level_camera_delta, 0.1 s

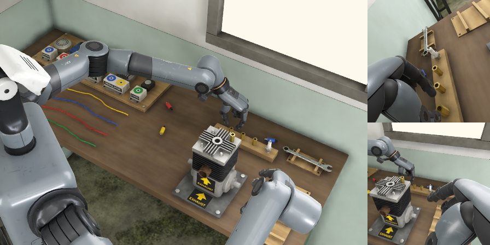R 195 940 683, -48 83 30, 54 0 84, 71, tips 16 -13 122, 29 105 124, 6 44 75, -13 40 66. L 190 1146 1118, -1 100 0, -97 -1 25, 11, tips 17 -27 123, 25 -65 125, 6 -44 75, -13 -40 66. Base. Camera 1219, 1 72 70, 100 -2 0

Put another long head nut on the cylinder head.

R500500500500500500499t500500500i500500500m500500500r500500500 L500504500500500500501t500500500i500501500m500500500r500500500 B500500500
